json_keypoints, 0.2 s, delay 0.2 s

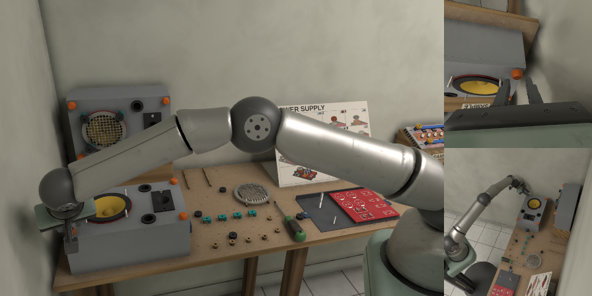R 809 121 149, 45 -40 -80, 66 75 -1, 29. Base. Camera 295 597 670, 26 -85 -45, -95 -31 4
{"arm": {"points": [755.2, 169.2, 245.2, 793.0, 102.7, 149.4, 825.4, 140.1, 149.1]}, "base": [0.0, 0.0, 0.000]}

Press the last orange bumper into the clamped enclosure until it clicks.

{"arm": {"points": [776.0, 148.0, 270.0, 797.1, 99.1, 159.7, 827.3, 138.3, 159.2]}, "base": [0.2, 0.2, 0.000]}
